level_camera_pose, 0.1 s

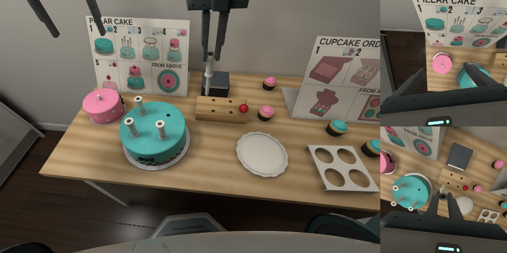R 58 257 433, 1 100 0, 100 -1 8, 25. L -339 236 528, 0 100 0, 100 0 8, 128. Camera 541, 0 81 59, 100 0 0
R515564358501600500600499508025 L415559382500600500600500508128

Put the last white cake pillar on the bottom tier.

R499565351500600500600500508000
